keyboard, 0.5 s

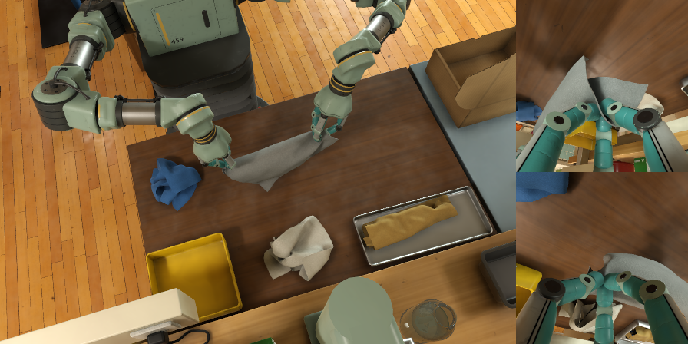R -162 1000 488, 16 99 -2, 94 -14 31, 1, tips 0 -7 145, 5 7 145, -6 7 145. L 88 997 559, -29 90 -32, 96 27 -12, 0, tips 0 6 148, 1 -7 146, -8 -2 148. Base. Camera 1953, -7 91 42, 100 7 0

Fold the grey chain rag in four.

R> a8 f25 w28 k1 q2 x1 L> a8 f23 w27 k3 e5 l2 z33
